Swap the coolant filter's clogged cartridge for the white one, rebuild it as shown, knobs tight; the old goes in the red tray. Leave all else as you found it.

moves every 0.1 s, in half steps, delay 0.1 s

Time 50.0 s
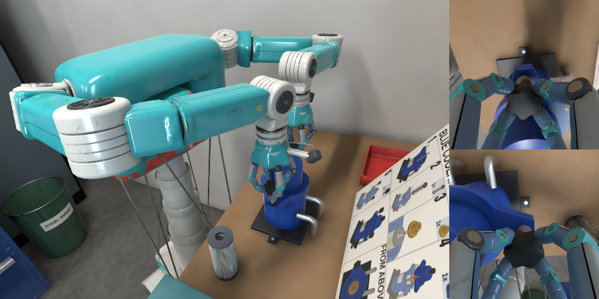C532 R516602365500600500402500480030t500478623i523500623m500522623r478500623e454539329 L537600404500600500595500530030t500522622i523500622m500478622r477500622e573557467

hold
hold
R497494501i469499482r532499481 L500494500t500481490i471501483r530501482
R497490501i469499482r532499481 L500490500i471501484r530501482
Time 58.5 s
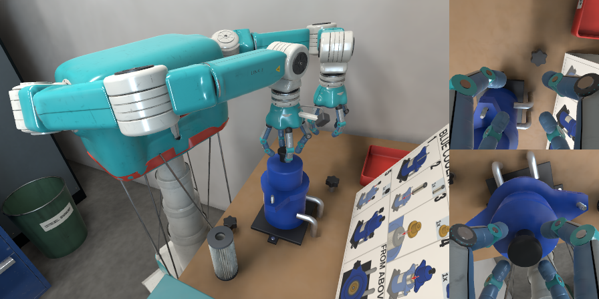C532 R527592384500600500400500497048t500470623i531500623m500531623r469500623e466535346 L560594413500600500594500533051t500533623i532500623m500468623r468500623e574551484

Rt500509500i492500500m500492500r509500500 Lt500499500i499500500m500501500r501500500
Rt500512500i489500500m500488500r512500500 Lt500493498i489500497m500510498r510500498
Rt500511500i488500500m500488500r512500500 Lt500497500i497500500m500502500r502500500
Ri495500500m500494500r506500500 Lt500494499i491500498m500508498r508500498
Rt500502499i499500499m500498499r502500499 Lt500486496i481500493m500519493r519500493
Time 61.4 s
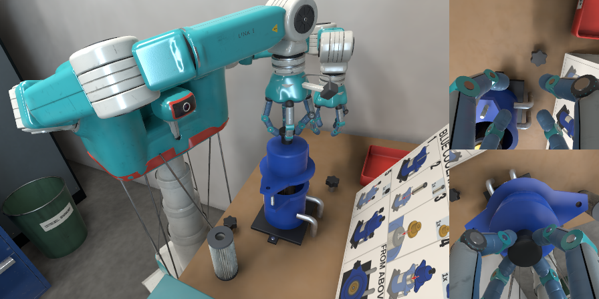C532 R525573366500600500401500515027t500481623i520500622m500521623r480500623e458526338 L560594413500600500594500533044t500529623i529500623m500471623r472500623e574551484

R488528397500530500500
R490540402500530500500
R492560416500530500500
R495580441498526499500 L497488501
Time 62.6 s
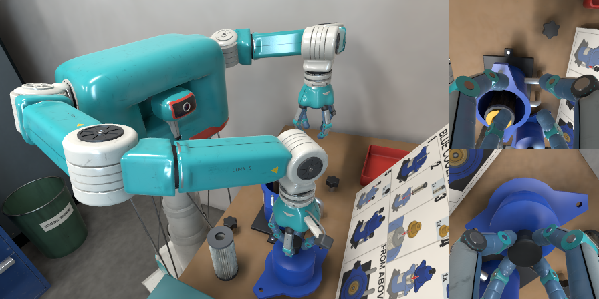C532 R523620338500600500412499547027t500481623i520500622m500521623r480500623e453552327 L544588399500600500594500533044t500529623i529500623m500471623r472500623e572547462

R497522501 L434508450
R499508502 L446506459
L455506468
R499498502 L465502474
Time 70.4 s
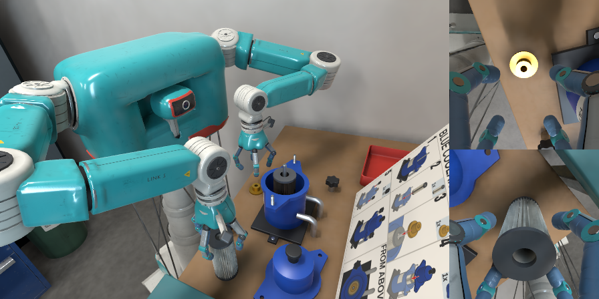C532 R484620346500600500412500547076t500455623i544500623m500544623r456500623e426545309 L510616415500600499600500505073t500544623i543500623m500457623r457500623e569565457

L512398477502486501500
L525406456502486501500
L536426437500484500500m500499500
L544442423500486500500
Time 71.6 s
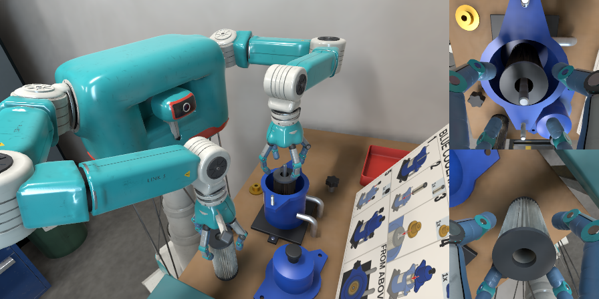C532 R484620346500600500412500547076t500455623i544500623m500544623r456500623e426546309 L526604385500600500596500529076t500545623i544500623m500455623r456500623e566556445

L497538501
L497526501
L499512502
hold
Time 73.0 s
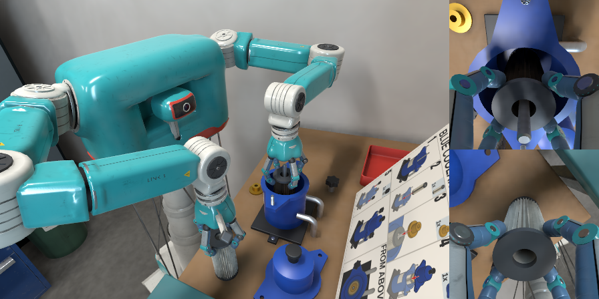C532 R484620346500600500412500547051t500468622i533500622m500533623r468500623e426546309 L526611385500600500596500529051t500532623i532500623m500468623r468500623e566560446

L497494501i468500484r532500484
L497490501
L497484501t500478490
L499480502
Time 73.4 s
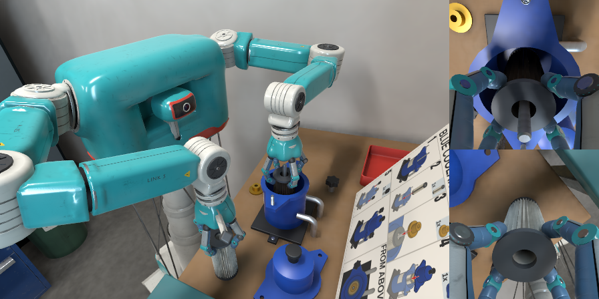C532 R484620346500600500412500547050t500468622i532500622m500532622r468500622e426546309 L526610385500600500596500529050t500531622i532500622m500468623r469500622e566559446

R499488502 L499474502
R499472502500502500500 L498468499
R499454502500508500500 L498458499
R501438503500514500500 L499448502
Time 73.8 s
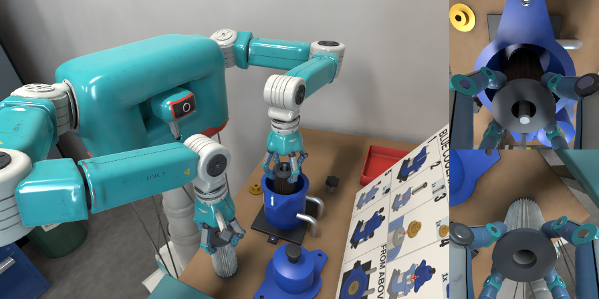C532 R485616346500600500412500548050t500468622i532500622m500532622r468500622e426543309 L526604385500600500596500529050t500531622i532500622m500468623r469500622e566556445

R506422507500518500500e503452508 L499434502
R513408514500522500500 L499418502
R522402525500524500500 L500402500e496430494
R530402530500526500500e515466511 L500392500500498500500e495404502
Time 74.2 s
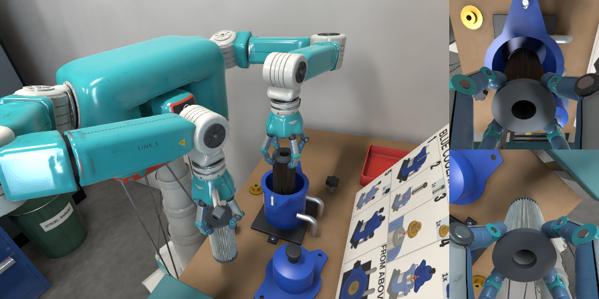C532 R487599348500600500420500561050t500468622i532500622m500532622r468500622e427532311 L526590385500600500596500529050t500531622i532500622m500468623r469500622e566546444

R539410541500526500500e543456532 L502388501e491396507
R549420549499528502500e555450543 L509388504e487402514
R561424557499528502500e562450553 L534414512e496424531
R563438562500526500500 L567468527e515476552
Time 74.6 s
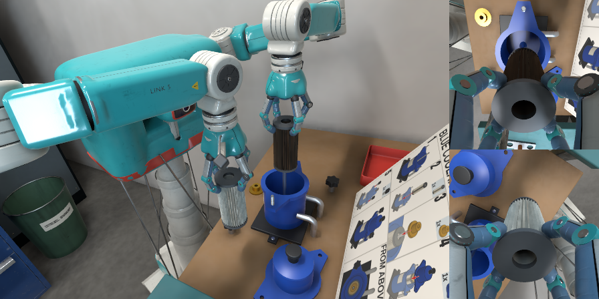C532 R497581357500600500434500575050t500468622i532500622m500532622r468500622e438523320 L528567385500600500596500529050t500531622i532500622m500468623r469500622e564526448

R567444562500526500500 L592510533e526510561
R570450565500526500500 L601530534
R567454566500526500500 L601536534
R563458562499524497500 L598538536
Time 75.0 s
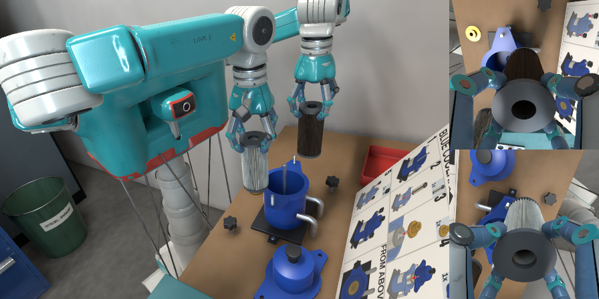C532 R511570370499600500450499587050t500468622i532500622m500532622r468500622e452517334 L547569392500600500596500529050t500531622i532500622m500468623r469500622e570529461

R559462556499522497500 L596536535
R552472551500520500500 L598536536
R541492542500518500500e532498557 L598536536
R528516527500514500500e521504537 L598538536
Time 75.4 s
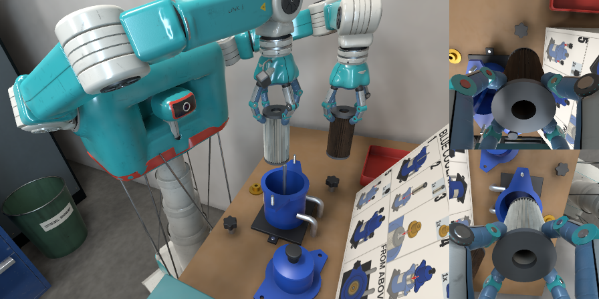C532 R524564382499600500465499594050t500468622i532500622m500532622r468500622e461516349 L569578399500600500596500529050t500531622i532500622m500468623r469500622e572535472

R514528513501510498500e512514512 L598536536501500498500
R504528506501506498500 L596536535
R499518502 L596536535
L593536536
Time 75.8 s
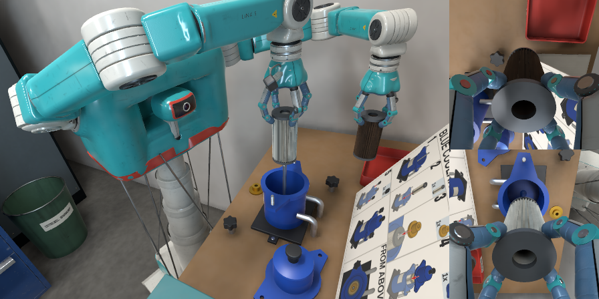C532 R527570384500600500471499596050t500468622i532500622m500532622r468500622e463519350 L590587406500600500596500529050t500531622i532500622m500468623r469500622e573539476

L588534533
L577532529
L562534522
L543538516501500498500
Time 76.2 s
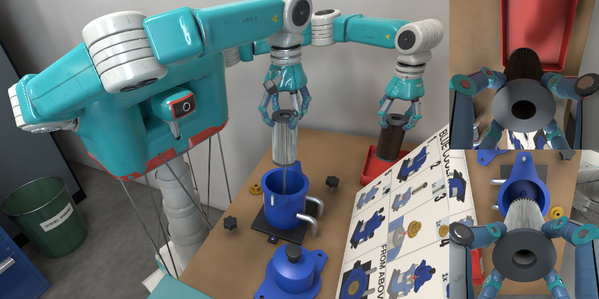C532 R527570384500600500471500596050t500468622i532500622m500532622r468500622e463519350 L609595412500600500596501530050t500531622i532500622m500468623r469500622e574544475

L524540510
L511534505
L503522503
L499508502
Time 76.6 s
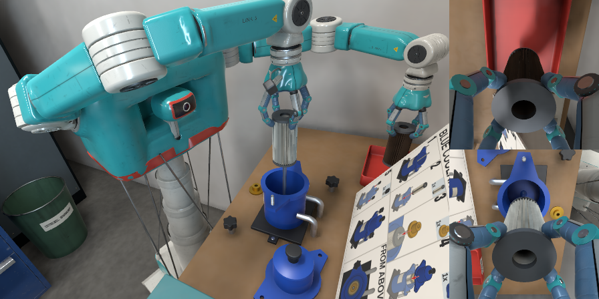C532 R527570384500600500471500596050t500468622i532500622m500532622r468500622e463519350 L614603414500600500596500529050t500531622i532500622m500468623r469500622e574547474

hold
hold
R497514501 L497510501
R497532501 L497524501
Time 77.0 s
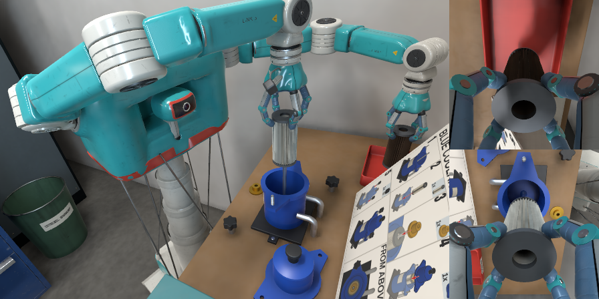C532 R527570384500600500471500596050t500468622i532500622m500532622r468500622e463519350 L614604414500600500596500530050t500531622i532500622m500468623r469500622e574548474

R499552502 L497538501
R499564502 L499542502
R497576501e508534492 L498540504
R497578501 L499530502
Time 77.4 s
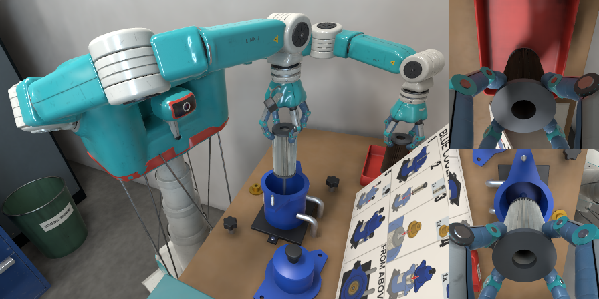C532 R527583384500600500471500596050t500468622i532500622m500532622r468500622e464526348 L614613414500600500596500530050t500531622i532500622m500468623r469500622e574552474

R497580501 L497522501
R500578500 L497512501
R499570502 L497506501
R499562502
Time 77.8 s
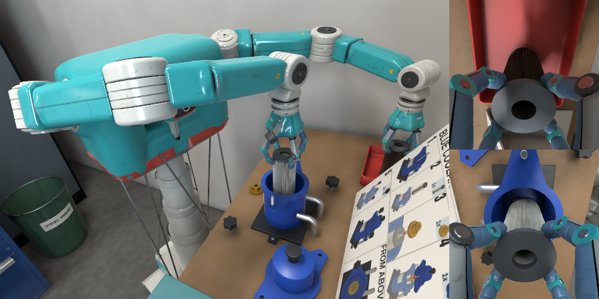C532 R527600384500600501471499596050t500468622i532500622m500532622r468500622e466536347 L614617414500600500596500530050t500531622i532500622m500468622r469500622e573554473

R500550500e507522505
R500540500e505518504
R500526500
R500516500
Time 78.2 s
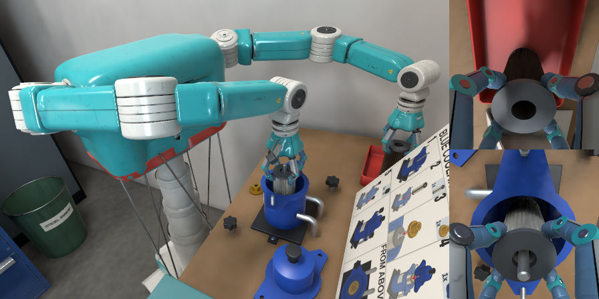C532 R527611385500600500471500596050t500468622i532500622m500532622r468500622e467540348 L614617414500600499595500530050t500531622i532500622m500468622r469500622e573554473

R500506500
hold
hold
R500498500 L500498500500500500500
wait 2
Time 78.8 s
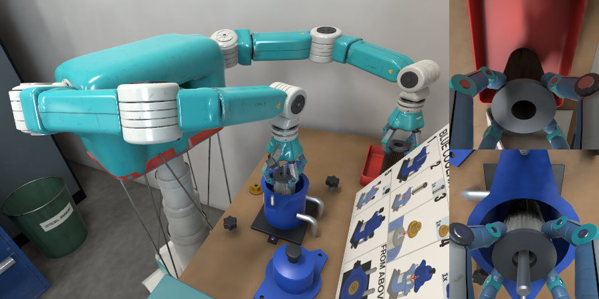C532 R527612384500600500471500596050t500469622i532500622m500532622r468500622e467541348 L614617414500600499596500530050t500531622i532500622m500468622r469500622e573554473

Li468501485m501532485r531501485
L499496502i468501485m501532485r532501485
Li468501485m501532485r532501485
Ri467499484m501467484r532499485 Li468501485m501532485r532501485
Li468501485m501532485r532501485
Rt500522491i469499486m501469486r531499486 Lt500478491i469501486m501531486r530501486
Rt500511497i484500495m501484495r516500495 L500500500t500489497i484501495m500516495r516501495
R499500502t500499500i500500501m500500501r500500501 L499504502t500501500i500500501m500500501r500500501
R499502502t500498500i501500500m500501500r499500500 L497506501502502501500t500502500i501500500m500499500r499500500
Rt500497500i502500500m500502500r497500500 Lt500503500i502500500m500498500r498500500
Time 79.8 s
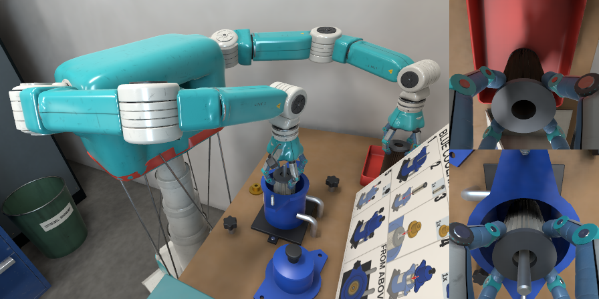C532 R527612384500600500471500596054t500466623i534500623m500534623r467500623e467541348 L614617414500600500596500529053t500533622i534500623m500467623r467500623e573554473

Rt500497500i503500500m500503500r497500500 Lt500503500i503500500m500497500r497500500
Rt500492500i508500500m500508500r491500500 Lt500508500i508500500m500491500r491500500
Ri508500500m500508500r492500500 Li508500500
Ri506500500
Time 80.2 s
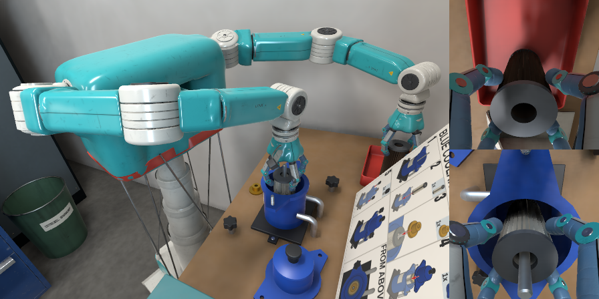C532 R527613384500600500471500596066t500460623i540500623m500540623r460500623e467541348 L614618414500600500596500529066t500540622i540500623m500460623r461500623e573554473

Rm500503500
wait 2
R497496501
R497486501 L499484502
R500470500 L499468502
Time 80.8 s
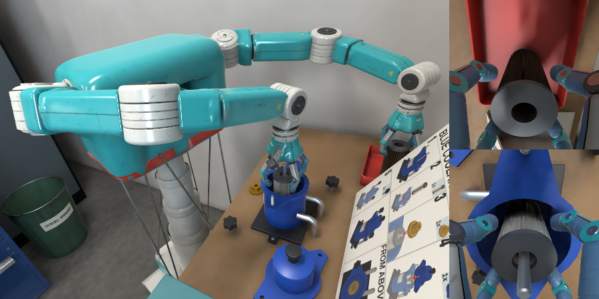C532 R527612384500600500471500596071t500458622i542500623m500542623r458500623e467541348 L614617414500600500596500529071t500542622i543500623m500458623r458500623e573554473

R499450502 L494448499
R497436501 L485434500500502500500
R496424489498492499500 L456438501500504500500
R496420474500480500500e484454487 L421452501498506499500
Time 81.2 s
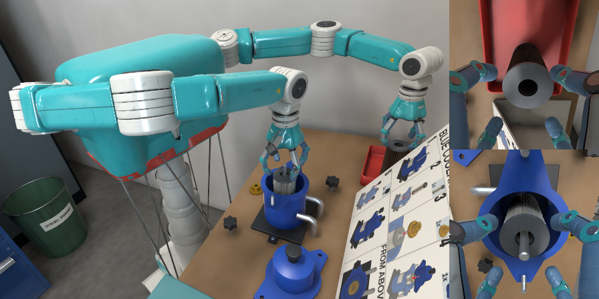C532 R527600383500600500469500595071t500458622i542500623m500542623r458500623e466534346 L610606414500600500596500527071t500542622i543500623m500458623r458500623e574548477

R494446447500468500500e478472471 L399470502499506502500
R492488418500462500500 L388478502499506502500
R490522402500460500500 L387484499499506502500
R490532396500458500500 L387486499499506502500
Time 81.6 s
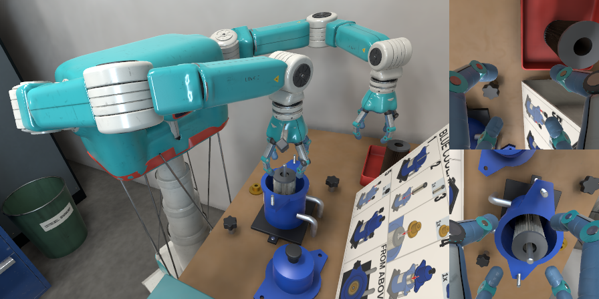C532 R525596368500600500445500584071t500458622i542500623m500542623r458500623e460533338 L587601414500600500597500523071t500542622i543500623m500458623r458500623e573544485

R490530402500458500500 L386484501499506502500
R490528407500460500500 L384482500500506500500
R491528415500464500500e476518470 L384484500502506501500
R492530427498468499500 L386484501501506503500
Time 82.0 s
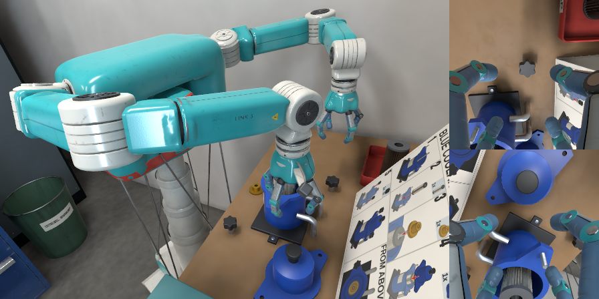C532 R523603347500600501424499565071t500458622i542500623m500542623r458500623e454539329 L563598414501600500598499519071t500542622i543500623m500458623r458500623e573542486

R494532447498474499500 L384486500499508502500
R495538467500478500500 L384488500499508502500
R496534483500482500500 L386496501499506502500
R499530493498488499500 L386508501499506502500e498502438
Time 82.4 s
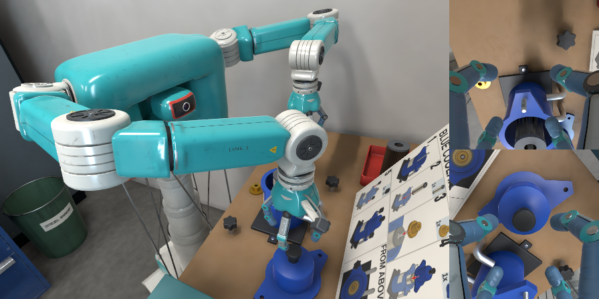C532 R522611339499600501414499550071t500458622i542500623m500542623r458500623e452544327 L538597414500600500599500513071t500542622i543500623m500458623r458500623e574542478

R500516500498492499500 L392526504500506500500e497514427
R499506502 L399544502500506500500
L414562502499506502500
L432578501499506502500
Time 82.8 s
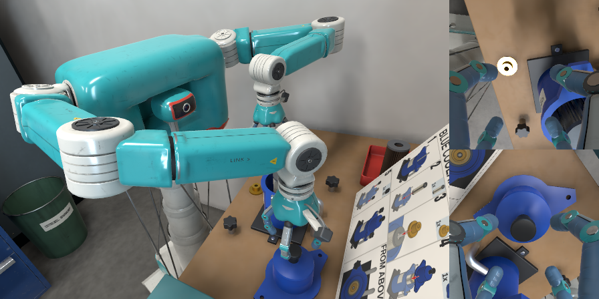C532 R522613338500600500412500547071t500458622i542500623m500542623r458500623e453545327 L517606415500600500600500509071t500542622i543500623m500458623r458500623e572549462

L453582504500506500500
L471578503500506500500
L484568502
L490558502500504500500
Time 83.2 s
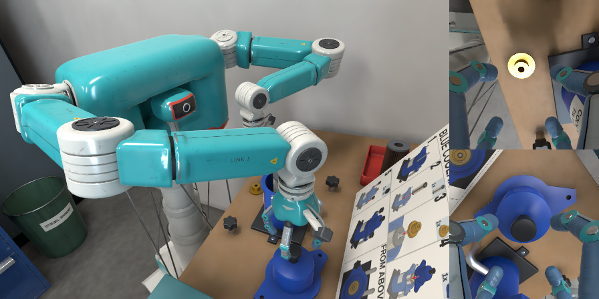C532 R523613339500600500412500547071t500458622i542500623m500542623r458500623e453545327 L510623415500600500600500505071t500542622i543500623m500458623r458500623e569562456

L493544501
L497534501500502500500
L499520502
L499506502
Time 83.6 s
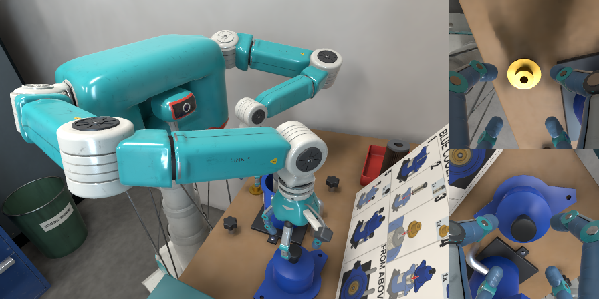C532 R523613339500600500412500547071t500458622i542500623m500542623r458500623e453545327 L510631415500600500600500504071t500542622i543500623m500458623r458500623e568568456

hold
hold
L497514501t500496500i495500500m500505500r505500500e495504496
L496532500t500489500i488500500m500512500r512500500
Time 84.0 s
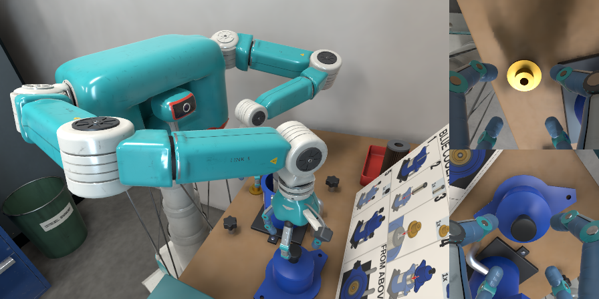C532 R522613339500600500412500547071t500458622i542500623m500542623r458500623e453545327 L509633415500600500600500504070t500542622i542500623m500458623r458500623e568568456

L496540500t500489500
L497540501t500497500i498500500m500502500r502500500
L499530502t500494499i489500498m500511498r511500498
L499520502t500498500i497500500m500503500r503500500
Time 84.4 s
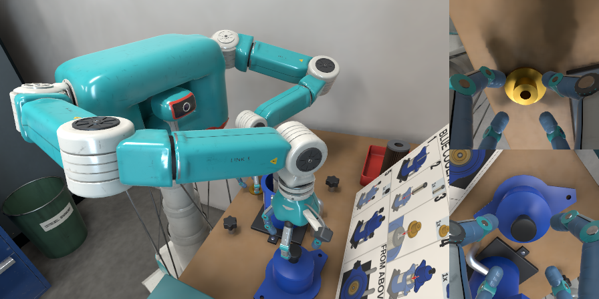C532 R522613339500600500412500547071t500458622i542500623m500542623r458500623e453545327 L509641415500600500600500504052t500533622i533500623m500467623r467500623e566574456

L499510502t500497500i496500500m500504500r504500500
Lt500497500i496500499m500505499r505500499
Lt500487496i481500493m500519493r519500493
Lt500498500i496500499m500505499r504500499
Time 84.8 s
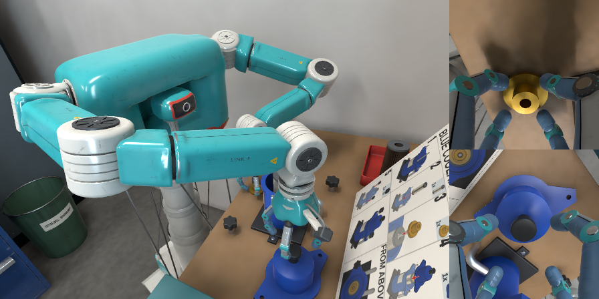C532 R522613339500600500412500547071t500458622i542500623m500542623r458500623e453545327 L509643415500600500600500504037t500526622i525500621m500476621r476500621e566575456

R497500501t500504500i496500500m500496500r504500500 Lt500501501i502500502m500499502r498500502
R499514502t500511500i488500500m500488500r512500500 Lt500496503m500501504
R500530500t500506500i490500499m500490499r510500499 Lt500492501m500507502
R500538500t500501500i498500500m500498500r502500500 Lt500489501m500506501r498500501
